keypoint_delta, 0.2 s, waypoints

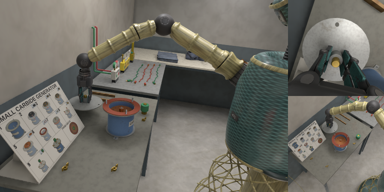R -301 546 1095, 0 100 1, 100 0 3, 33. Camera 660, 4 41 91, 100 -10 0

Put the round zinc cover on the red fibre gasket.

R518450489533499498468499502
